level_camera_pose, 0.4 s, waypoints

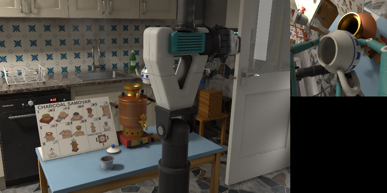R 36 285 1602, -57 67 -48, 51 74 43, 103, tips 0 -59 199, 51 30 199, -47 29 199. Base. Camera 698, 0 25 97, 100 -1 0
R509571650443567452551574543103t500500500i500500500m500500500 B500500500

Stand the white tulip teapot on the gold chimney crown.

R485569652448567446546574548088t500516500i480485498m519487498
